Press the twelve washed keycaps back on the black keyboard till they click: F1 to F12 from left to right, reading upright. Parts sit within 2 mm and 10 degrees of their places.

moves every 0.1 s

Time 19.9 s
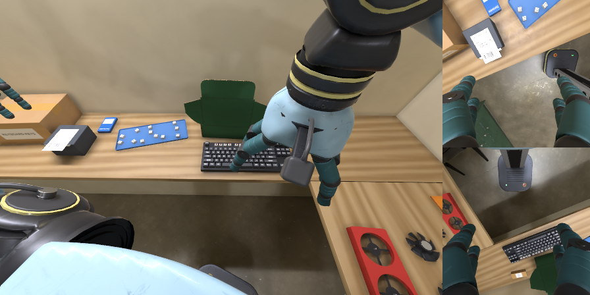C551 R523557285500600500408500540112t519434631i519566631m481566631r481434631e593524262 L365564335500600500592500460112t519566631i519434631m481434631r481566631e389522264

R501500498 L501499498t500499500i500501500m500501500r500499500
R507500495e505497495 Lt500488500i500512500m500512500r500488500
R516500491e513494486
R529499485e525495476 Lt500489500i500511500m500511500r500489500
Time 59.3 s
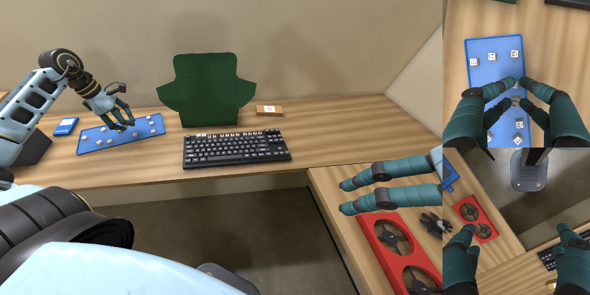C551 R559557268500600500408500540112t519434631i519566631m481566631r481434631e619530230 L417602360529595509527501404004t519511630i519491629m481486631r481512630e387570282

L556499474499510499500
L560499478499508499500
L564499481500507499500
L568499485500506499500
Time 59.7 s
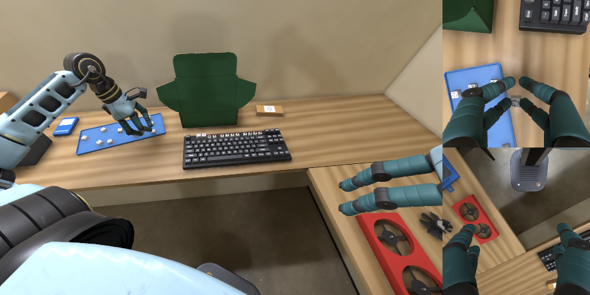C551 R559557268500600500408500540112t519434631i519566631m481566631r481434631e619530230 L437602353530595506518501402004t519511630i519491629m481486631r481512630e387570283

L572499489
L575499494500503499500
L578499498e520424540
L581500502
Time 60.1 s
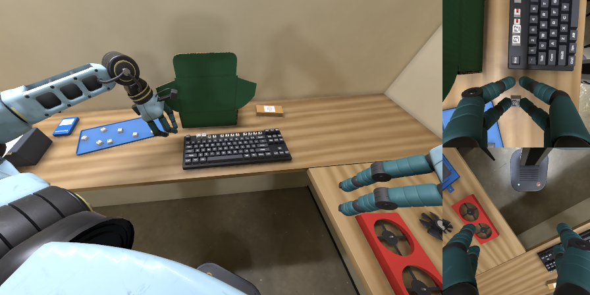C551 R559557268500600500408500540112t519434631i519566631m481566631r481434631e619530230 L456602352529595505514501401004t519511630i519491629m481486631r481512630e389555292

L584501505499501498500
L583503507
L576505508
L563508507
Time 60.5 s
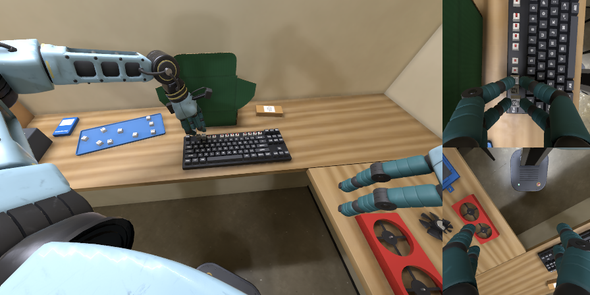C551 R559557268500600500408500540112t519434631i519566631m481566631r481434631e619530229 L480603355529596504514500401004t519511630i519491629m481486631r481512630e405533306

L548509506
L530508503
hold
hold
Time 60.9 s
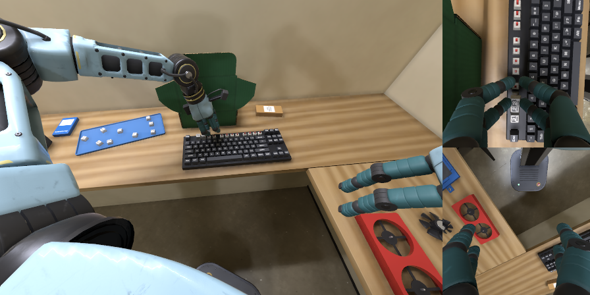C551 R559557268500600500408500540112t519434631i519566631m481566631r481434631e618530229 L492605357530595504513500401004t519511630i519491629m481486631r481512630e415529312

L502500499501500499500
hold
hold
L500502500i500501500m500506498r500494498
L500505500t500499500m500507498
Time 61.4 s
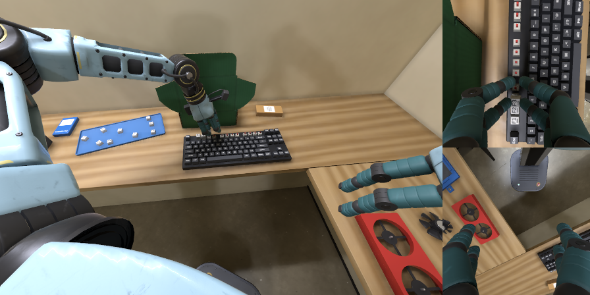C551 R559557268500600500408500540112t519434631i519566631m481566631r481434631e619530229 L492605357531595504513500401004t519511630i519491629m481486631r481512630e415529313

L500508500i500502500
L500510499t500502501i500495502m500501500r500501501
L500509499
L500507499t500506501i500492502m500497500r500504501
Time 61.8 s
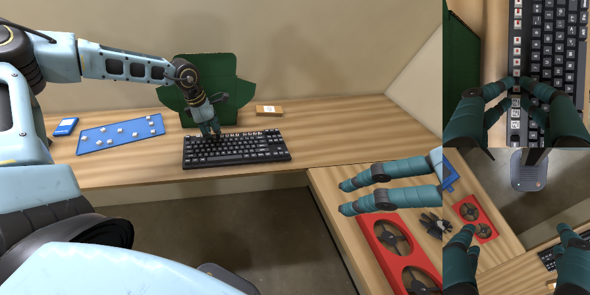C551 R559557268500600500408500540112t519434631i519566631m481566631r481434631e619530229 L492608357531595504513500401007t519512630i519489630m481486631r481514631e416530313

Lr500504500
L500503498r500504500
Lr500501500
L499500498
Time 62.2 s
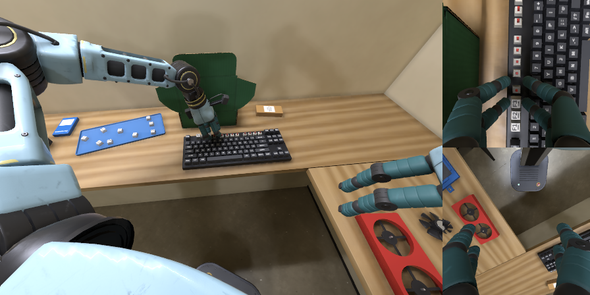C551 R559557268500600500408500540112t519434631i519566631m481566631r481434631e619530229 L492610357531595505513500401016t519517631i519484631m481483631r481516631e416530314

L499494498
L499489499
L500487499
L500490500t500495500i500505500m500504500r500495500
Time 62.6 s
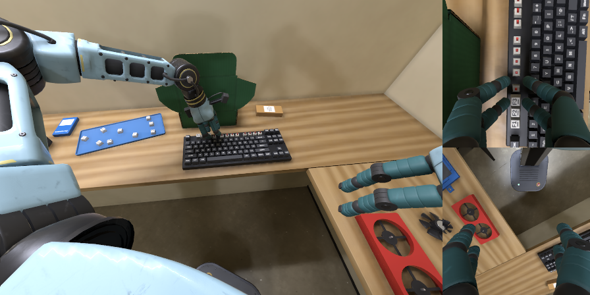C551 R559557268500600500408500540112t519434631i519566631m481566631r481434631e619530229 L492608357531595504513500401017t519517631i519484631m481483631r481516631e416529313

hold
L500498500t500495500i500505500m500504500r500494500
L500500499t500496500i500504500m500504500
L500502499t500499499i500502499m500502499r500497499
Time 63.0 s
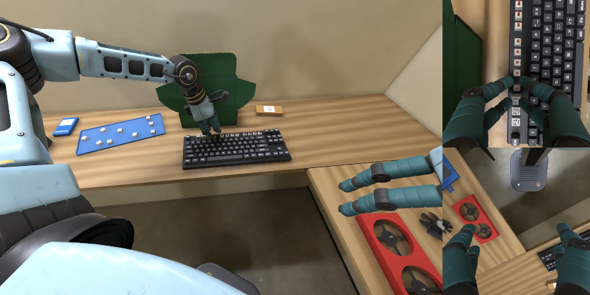C551 R559557268500600500408500540112t519434631i519566631m481566631r481434631e619530229 L492606357531595504513500401006t519511631i519489631m481487631r481511631e416529313

L500504499t500495498i500507497m500507498r500492497
L501506499t500499499i500502499m500502499r500497499
L501507499t500496499i500506498m500505498r500494498
L502508499t500495498i500508497m500508497r500491496
